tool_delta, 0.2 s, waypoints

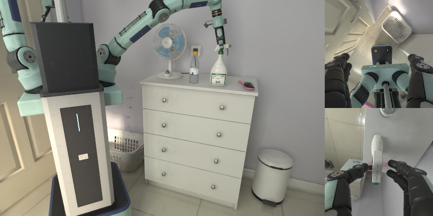R 375 88 1366, 24 97 -2, 25 -5 97, 50, tips 0 -39 177, 15 34 178, -15 34 178. L -732 -31 1550, 0 100 0, 92 0 40, 152, tips 0 92 177, 15 -91 178, -15 -91 178. Camera 1298, 0 35 94, 100 0 0

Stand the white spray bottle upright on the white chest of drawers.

R499500495500500500502t500501500i500504500m500504500 L500500500
